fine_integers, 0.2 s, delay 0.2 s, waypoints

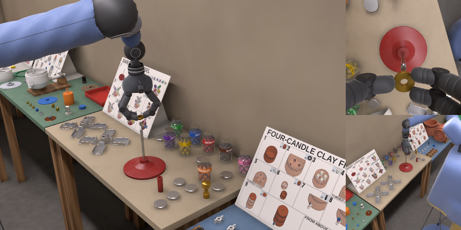R 717 -263 220, 0 0 -100, -92 39 0, 19, tips 0 -23 158, 15 19 160, -15 20 160. Base. Camera -6 -1582 899, 50 76 -41, 82 -57 -5
71671,-26275,22004,17280,-26229,-53,1934,0,-2263,15848,1517,1890,15990,-1517,1952,16039,0,0,0

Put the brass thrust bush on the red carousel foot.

71467,-27132,18985,17233,-26160,-181,544,0,-2082,15848,1517,1666,15980,-1517,1678,15982,-9,53,2
